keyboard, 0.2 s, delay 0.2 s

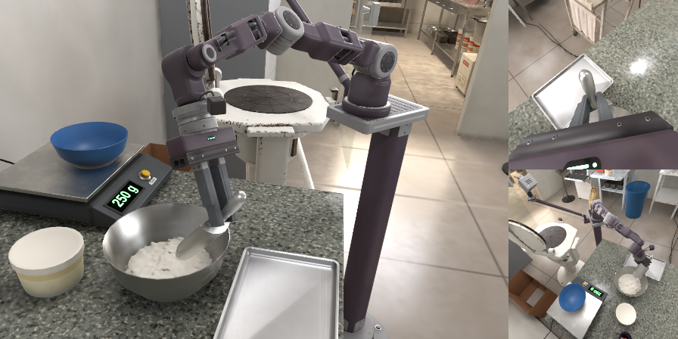R -34 390 574, 30 86 -41, -69 -10 -72, 17. Camera 591, 2 46 89, 100 -5 0

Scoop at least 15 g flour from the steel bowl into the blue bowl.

> a7 f16 w5 l1 x17
